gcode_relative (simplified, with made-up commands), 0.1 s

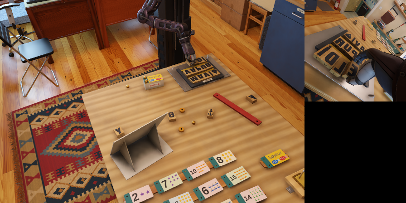R 317 -249 51, 0 0 -100, 96 -26 0, 45, tips 13 10 105, 20 68 105, 5 68 105, -8 35 47, -18 35 42. Base. Camera 1254 -1211 1005, -59 41 -70, 62 78 -7

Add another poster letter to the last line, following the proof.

G91 G1 X0.0 Y0.6 Z-4.7 A-0.2 B0.2 C0.0 S30.4
